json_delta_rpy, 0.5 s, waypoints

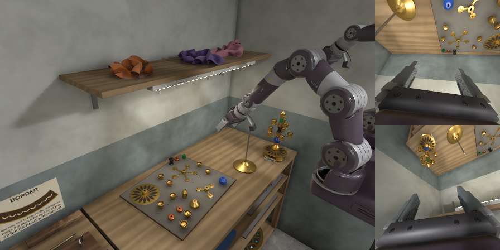R 372 -271 621, 59 -15 -79, 25 97 0, 94. L 575 116 353, 60 -8 -80, 14 99 0, 94. Base. Camera -64 938 843, 68 -59 -43, -65 -76 2

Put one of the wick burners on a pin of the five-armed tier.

{"right": {"position": {"x": -2.5, "y": 1.6, "z": 1.2}, "rotation": {"roll": 0.0, "pitch": 0.4, "yaw": 0.0}}, "left": {"position": {"x": -2.1, "y": 1.4, "z": 0.9}, "rotation": {"roll": 0.1, "pitch": 0.0, "yaw": 0.0}}, "base": {"forward": 51.8, "left": -26.1, "turn_left": 3.1}}
